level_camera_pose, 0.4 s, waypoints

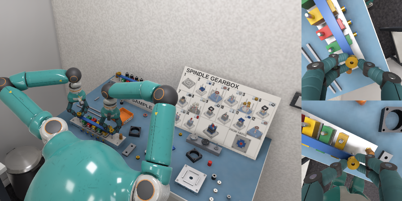R -134 924 930, 0 100 0, 100 0 -5, 14, tips 0 -16 145, 12 15 146, -12 16 146. L -314 924 1039, 0 100 0, -87 0 -49, 15, tips 0 19 145, 12 -14 147, -12 -12 146. Base. Camera 1014, 4 62 79, 100 -7 0
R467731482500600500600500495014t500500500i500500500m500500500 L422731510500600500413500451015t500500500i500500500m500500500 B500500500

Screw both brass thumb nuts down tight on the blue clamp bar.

R467731482500600500600500504022t500496501i500504500m500505500 L422731509501600500417501444022t500504501i500495501m500495501
